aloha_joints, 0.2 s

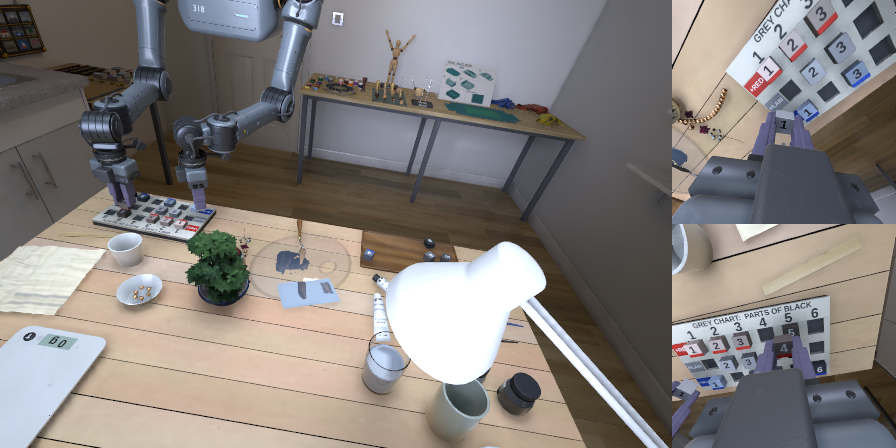R joints 17 -4 -11 76 -7 -93 20, 522 -136 71, 1 0 -100, -3 -100 0, 24. L joints 15 -7 -14 77 -45 -95 5, 470 54 71, 0 0 -100, -83 -56 0, 24. Torso joints 521. Base. Camera 1198 472 616, -80 -2 -59, -12 98 13
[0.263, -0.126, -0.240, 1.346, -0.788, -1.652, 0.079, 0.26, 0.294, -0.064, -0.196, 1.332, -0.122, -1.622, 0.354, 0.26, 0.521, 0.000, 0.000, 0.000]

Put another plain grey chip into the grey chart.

[0.264, -0.126, -0.240, 1.346, -0.788, -1.652, 0.079, 0.00, 0.314, -0.075, -0.229, 1.284, -0.107, -1.596, 0.374, 0.00, 0.521, 0.000, 0.000, 0.000]
